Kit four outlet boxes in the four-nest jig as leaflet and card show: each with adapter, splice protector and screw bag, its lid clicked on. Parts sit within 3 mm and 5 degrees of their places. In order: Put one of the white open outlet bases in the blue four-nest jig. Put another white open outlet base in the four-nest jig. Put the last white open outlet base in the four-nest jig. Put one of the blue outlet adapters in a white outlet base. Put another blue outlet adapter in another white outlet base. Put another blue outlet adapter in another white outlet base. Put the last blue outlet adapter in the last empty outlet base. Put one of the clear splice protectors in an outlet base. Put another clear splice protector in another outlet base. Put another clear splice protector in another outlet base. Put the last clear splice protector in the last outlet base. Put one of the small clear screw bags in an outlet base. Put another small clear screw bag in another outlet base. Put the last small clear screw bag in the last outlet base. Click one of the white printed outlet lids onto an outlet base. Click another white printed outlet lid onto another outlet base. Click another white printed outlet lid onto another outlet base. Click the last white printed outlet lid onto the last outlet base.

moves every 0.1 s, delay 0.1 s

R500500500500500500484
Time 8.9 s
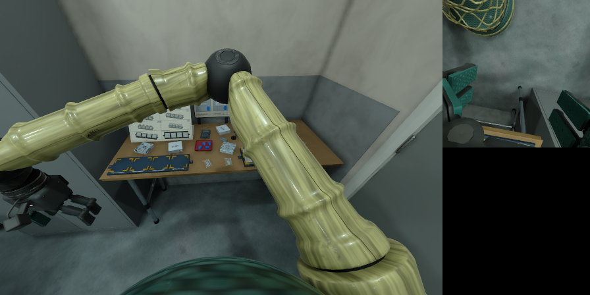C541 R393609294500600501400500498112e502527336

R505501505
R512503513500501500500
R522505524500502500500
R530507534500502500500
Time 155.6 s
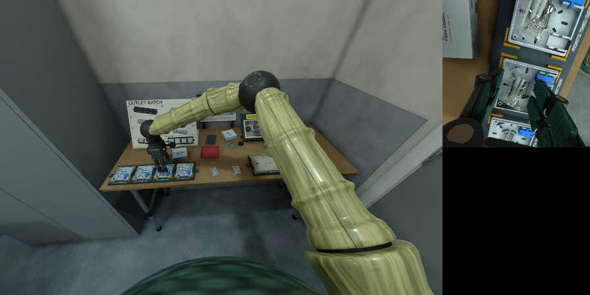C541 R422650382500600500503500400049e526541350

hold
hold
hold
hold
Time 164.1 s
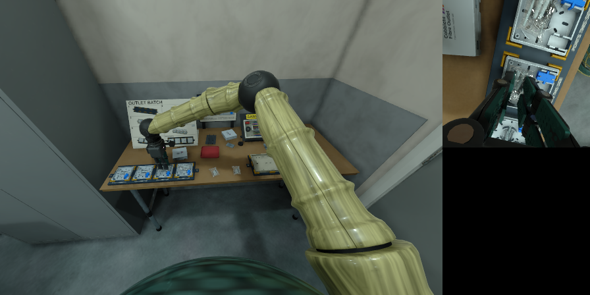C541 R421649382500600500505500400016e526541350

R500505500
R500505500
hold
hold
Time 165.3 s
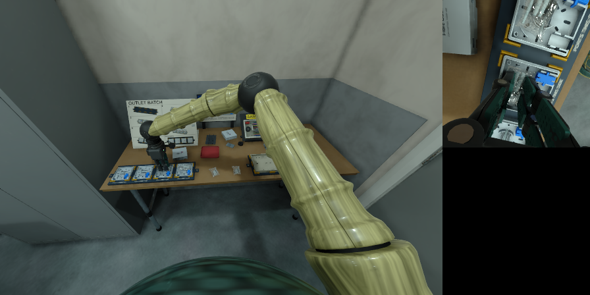C541 R421651381500600500507500400017e526542351

hold
hold
hold
hold
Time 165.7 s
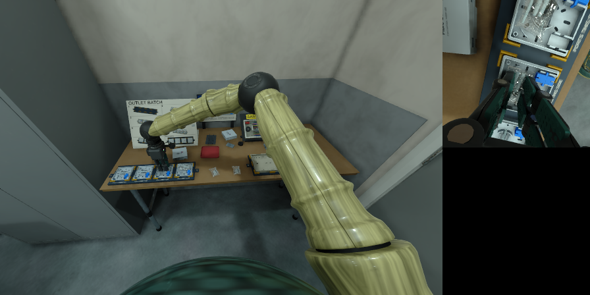C541 R421651381500600500508500400017e526542351

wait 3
R500498500
R500497500
R500496500
R500496500
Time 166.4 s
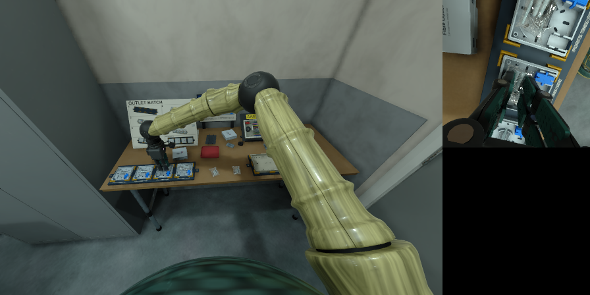C541 R421650381500600500508500400016e526542350

R500494500
R500494499
R500496499
R500499500500500500530
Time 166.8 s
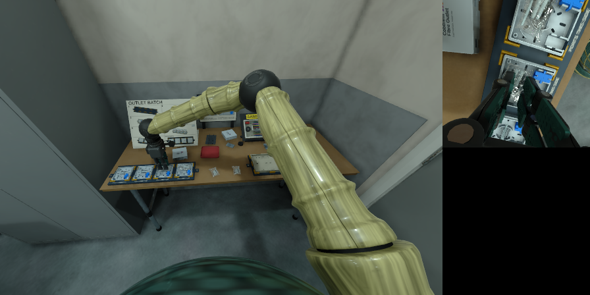C541 R421648381500600500508500400017e526540350

hold
R500500501
hold
hold
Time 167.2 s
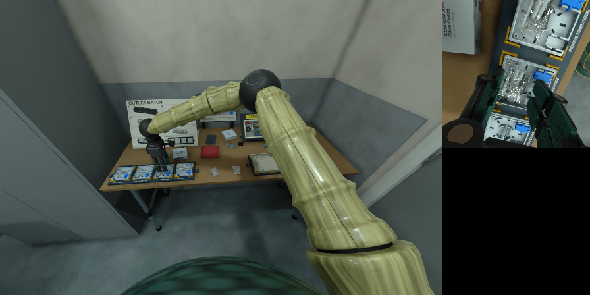C541 R421648381500600500508500400047e526540350

hold
hold
hold
hold
R503489500500498500500
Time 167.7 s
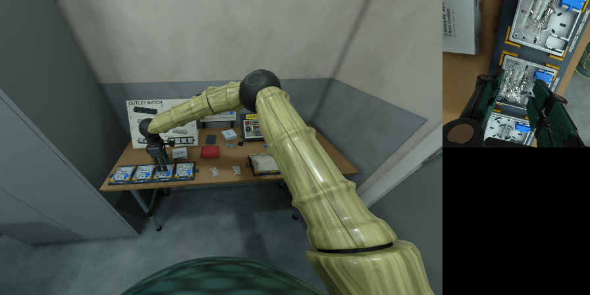C541 R421648381500600500508500400046e526540350

R508479500500496500500
R522478500500490500500
R534485499500484500507
R541491500500482500500
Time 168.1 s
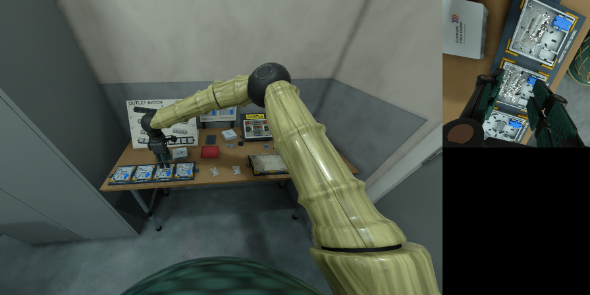C541 R430640381500600500522500402047e536535350

R542495500500481500500
R542498500500481500500
R541499500499481500500
R542499501499482499500e543503501
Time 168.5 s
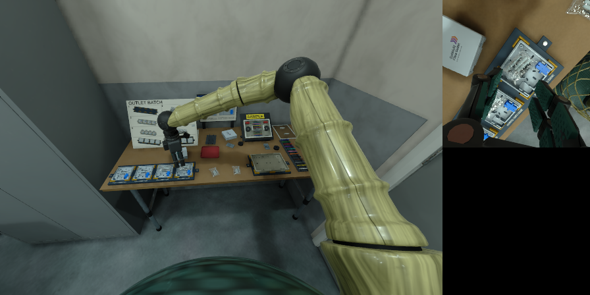C541 R448639381499600500548501412053e554533351

R543500501500482499500
R542500500500481500500
R541500500500481500500
R541500500500481500500
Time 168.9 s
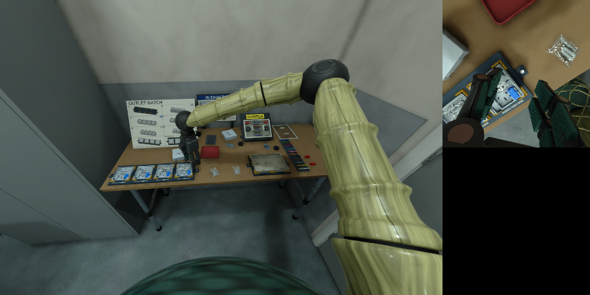C541 R466639381499600501571501429053e573535350

R541500500499482499500
R541500500499482499500
R541499500500481500500
R541499500500481500500
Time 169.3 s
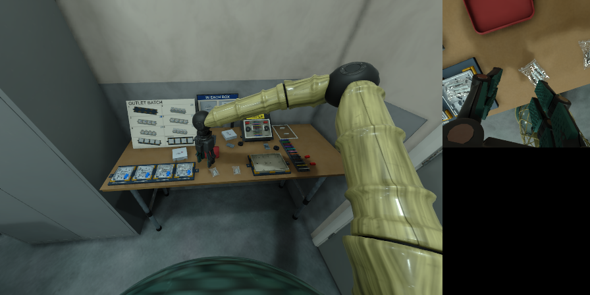C541 R484639381500600500588501452053e590536346

R542500500500481500500
R542501500500481499500
R541501500500482499500e538509487
R540503500500482500500e537511486
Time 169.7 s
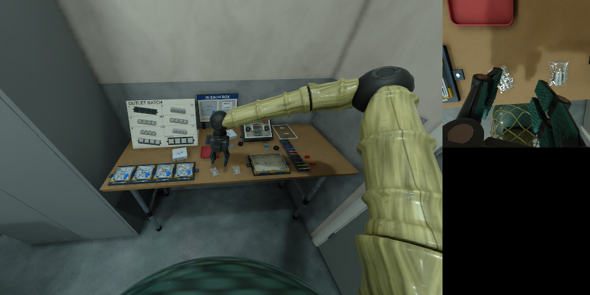C541 R502639381500600501598500478053e607538341

R541507500499482500500e536511485
R539513500499483499500
R533520500500485499500
R521524500500490500500
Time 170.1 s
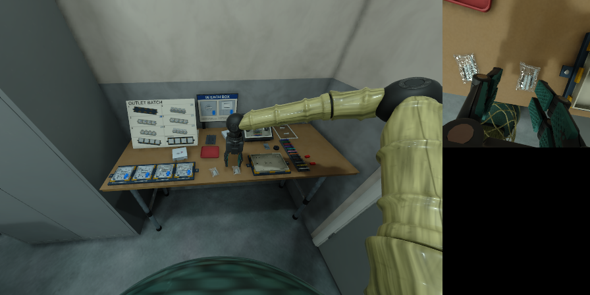C541 R518644381500600500600500503053e620543335

R510522500500495500500
R503514500
hold
hold
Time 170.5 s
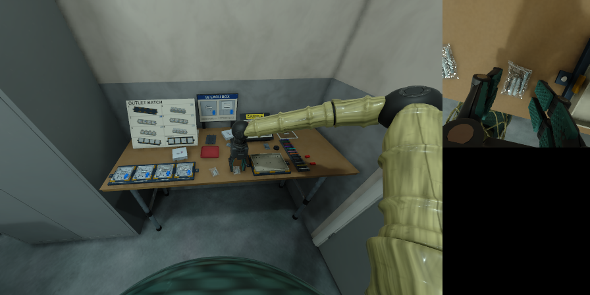C541 R521651381500600500600500508053e622546335

hold
R499508500500498500500
R498516500500497500500
R498516500
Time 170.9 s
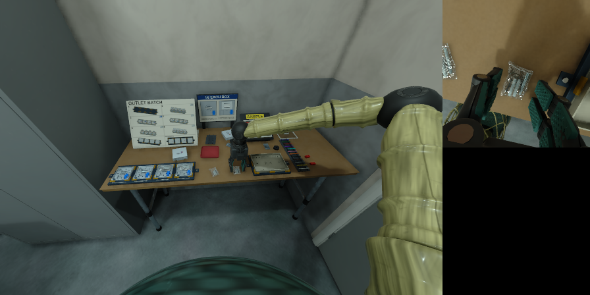C541 R521654381500600500599500510053e621548336

R499510500
R500504500
hold
hold
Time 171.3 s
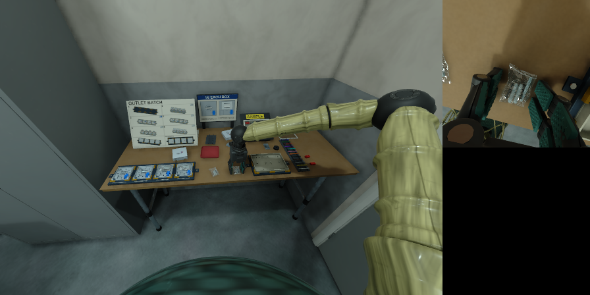C541 R521657381500600500599500510054e620549337

R500502500500500500477
hold
hold
R500503500
hold
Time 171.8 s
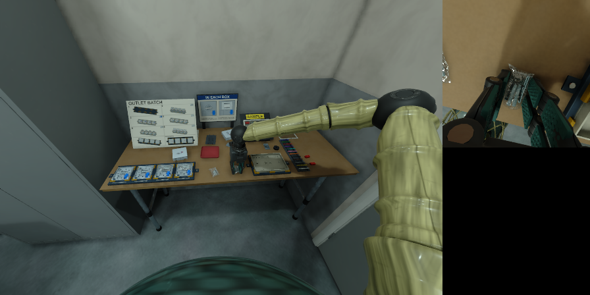C541 R521656382500600500599500510031e620549337

hold
hold
hold
hold
hold
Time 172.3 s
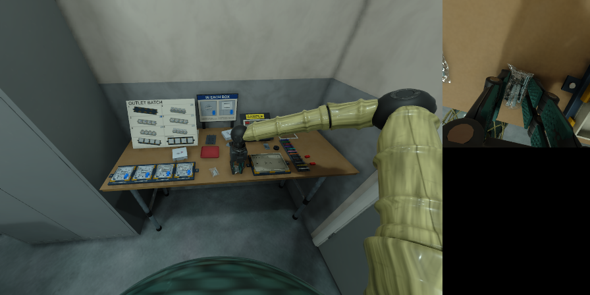C541 R521656382500600500599500510031e620549337

R500503500
hold
hold
hold
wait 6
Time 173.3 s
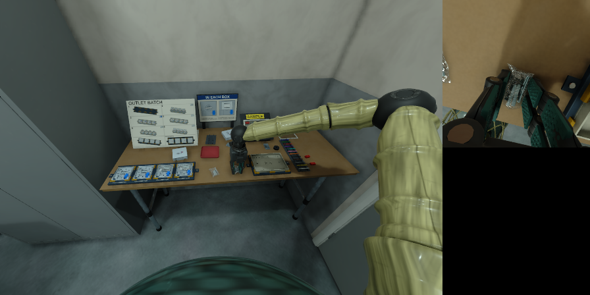C541 R521656382500600500599500510031e620549337

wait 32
R500501500
R500499500
R500496500
R500492500
R498484501500499500500
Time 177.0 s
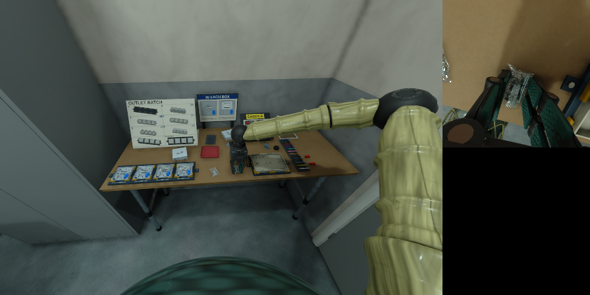C541 R521655381500600500599500510031e621548336

R495475503500498500500
R484468509500494500500e490489503
R472468517500489500500e478491510
R461477524500485500500e467495517
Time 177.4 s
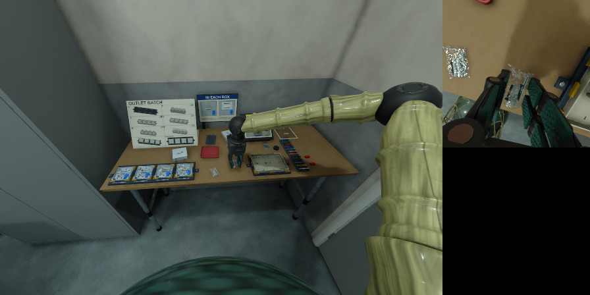C541 R514643386500600500598500520031e616544338

R456487527500483500500e459500521
R454494529500481500500e455506523
R455499528500482500500e457510521
R463501522501486500500
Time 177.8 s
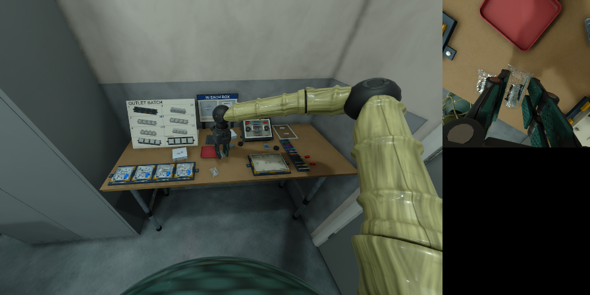C541 R496639397500600499590500544031e598545347

R473501516501490500500
R486500508501494501500
hold
hold
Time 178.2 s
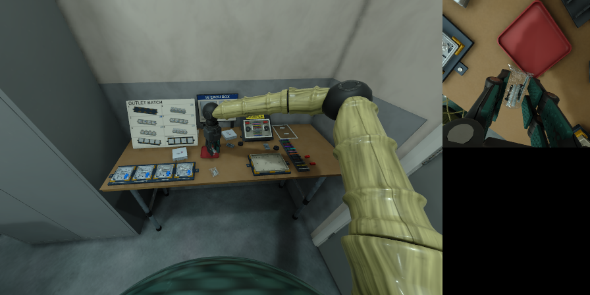C541 R488639402500600500585500553031e591547350

R500500499
hold
B500500508
B500500522
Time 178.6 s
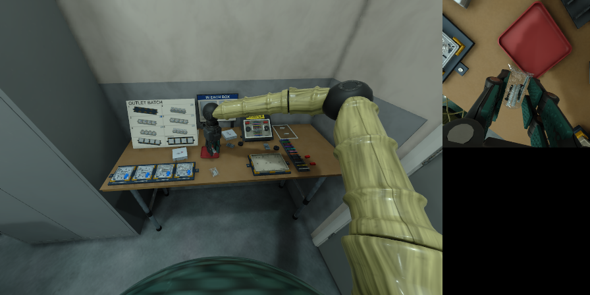C541 R488639402499600500585500553031e591547350

R498500500 B500500538
R497500500 B500500552
R497500500 B500500563
B500500569
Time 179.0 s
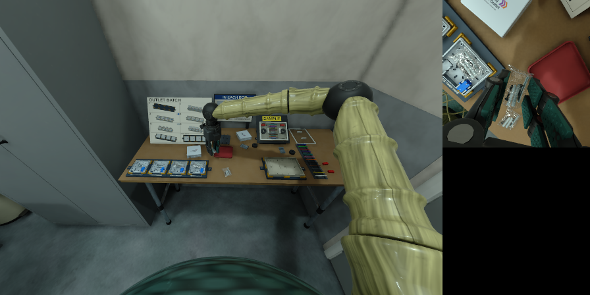C541 R488639402499600500585500553031e591547350

B500500572
B500500569
B500500562
B500500551
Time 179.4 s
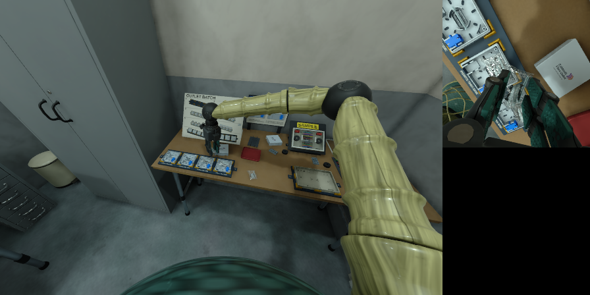C541 R488639402500600500585500553031e591547350

B500500538
B500500522
R502499499
R503499499
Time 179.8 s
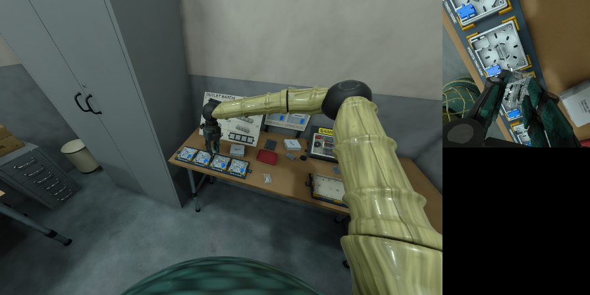C541 R488639402500600500585500553031e591547350

hold
hold
hold
R500500500
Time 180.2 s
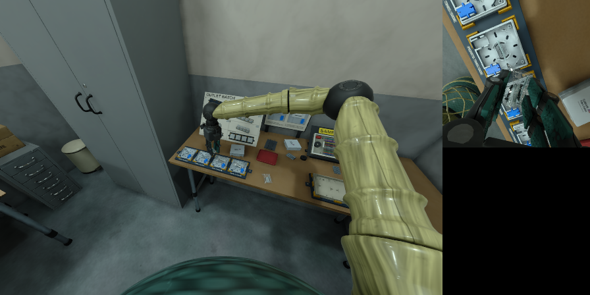C541 R488639402500600500585500553031e591547350

hold
hold
hold
R497500501500497500500
R494501502500493500500
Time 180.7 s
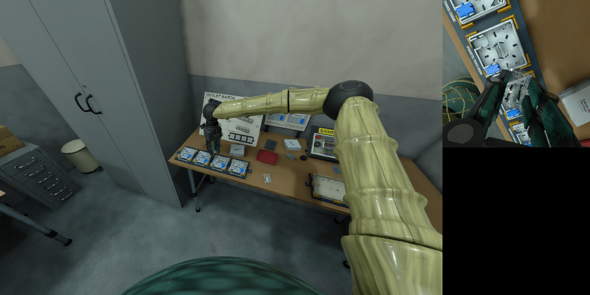C541 R488639402500600500584500554031e591547350

R491503504500488500500
R489504505500485500500
R487504505500483500500
R486504505501483500500
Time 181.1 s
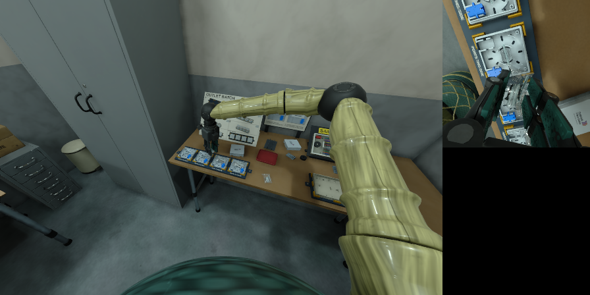C541 R484640404500600500573500568031e587550352

R486504505501483500500
R487505505500483500500
R487508505500484500500
R488509505501485500500
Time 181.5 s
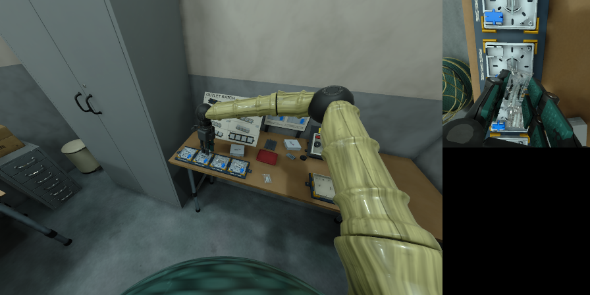C541 R478643406500600500553500585031e581553354

R491509504501488500500
R494509503500491501500
R497507501
R499503500500499500500
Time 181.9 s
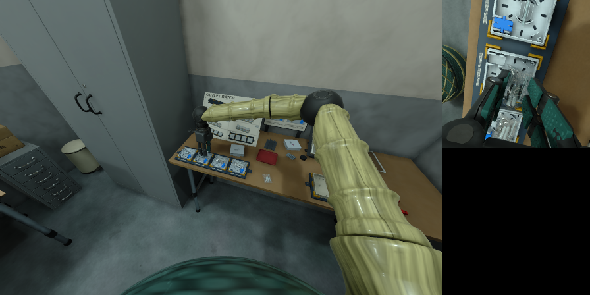C541 R475647408499600500539500592031e578557355

hold
hold
hold
R500503500
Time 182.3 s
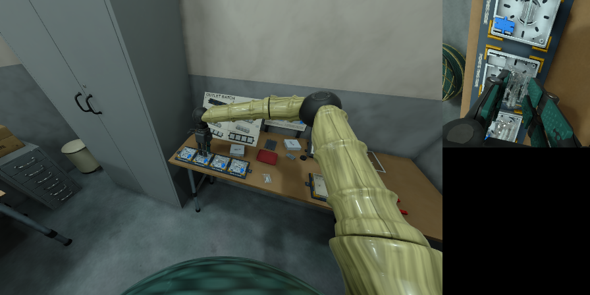C541 R475647407500600500539500592031e578557355

R500506500
R499507500
R500505500
R500503500
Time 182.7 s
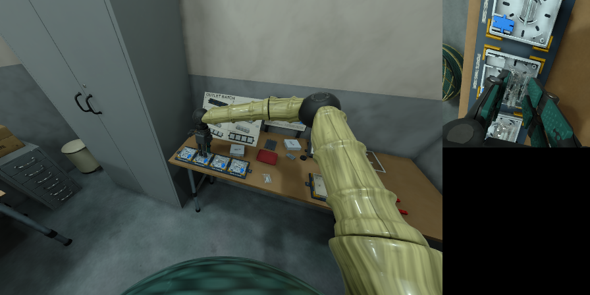C541 R475649407500600500539500592031e578558355

hold
hold
hold
R500500500500500500517
hold
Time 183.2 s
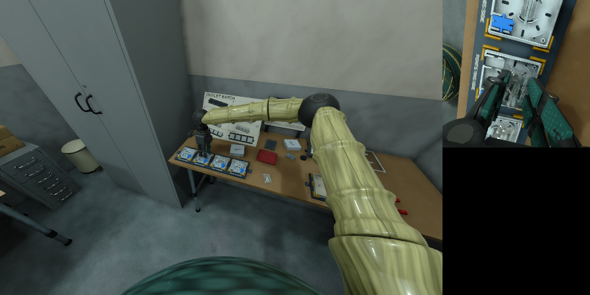C541 R475650408500600500539500592031e578558356

hold
hold
hold
hold
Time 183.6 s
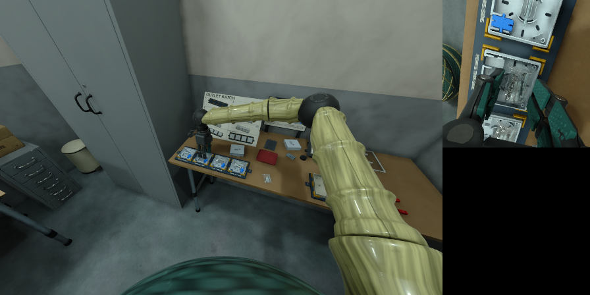C541 R475650408500600500539500592048e578558356

hold
hold
hold
R497496500500492500500
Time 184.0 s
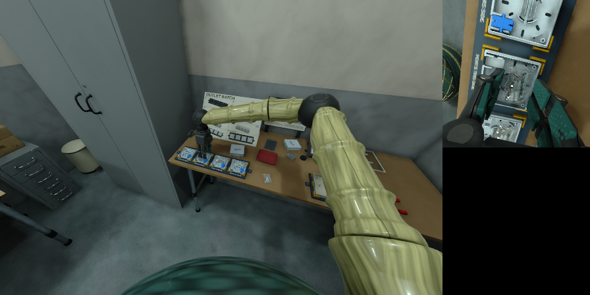C541 R475650408500600500539500592048e578558356

R495493500500485500468
R496494500500489500500
hold
hold
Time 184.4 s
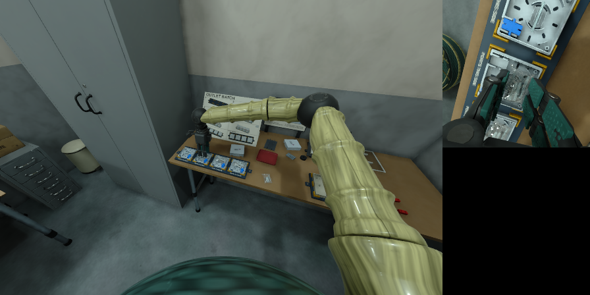C541 R474648408500600500525500597015e577558356

hold
hold
hold
R500503500
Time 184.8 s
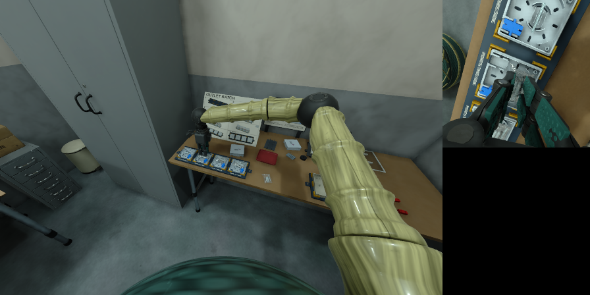C541 R474648408500600500525500597016e577558356

R500505500
R500506500
R500506500
hold
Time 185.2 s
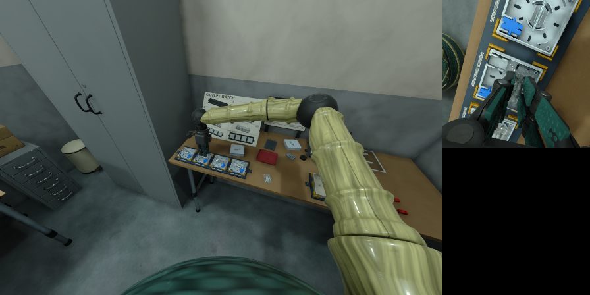C541 R474650408500600500525500597016e577559356

hold
R499500499500502500500
R500500499500506500500
R500500499500507500500
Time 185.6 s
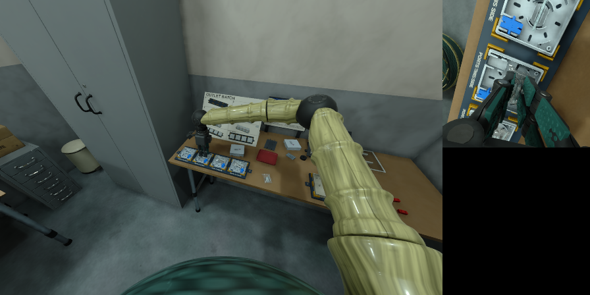C541 R473651408500600500528500596016e577559356

R500500499500507500500
R499500499500508499500
R500500500500507499500
R500500500500504500500
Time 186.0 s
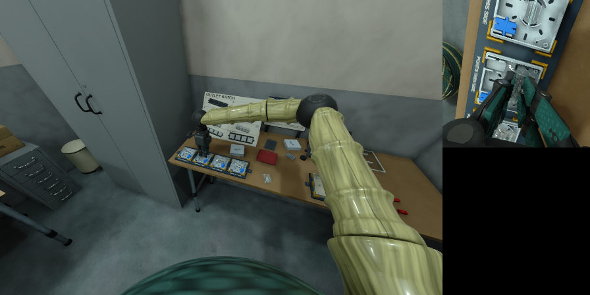C541 R473651407500600500538500592016e576558356

hold
hold
hold
hold
hold
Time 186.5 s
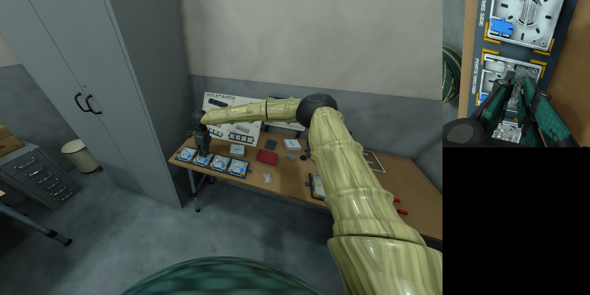C541 R474651407500600500540500591016e576558356

R500498500
hold
R499496500
R500495500
R500494500
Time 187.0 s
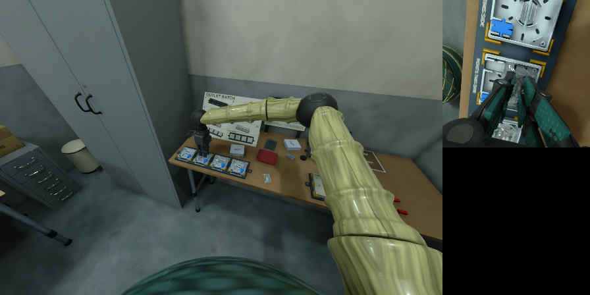C541 R473649407500600500540500591016e576558356

R500494500
hold
R500498500500500500530
R500499500500498500500
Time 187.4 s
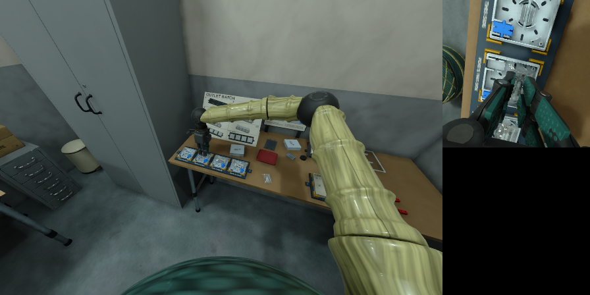C541 R474648408500600500540500592016e577557356

R500499500500497500500
hold
R499500500500499500500
hold
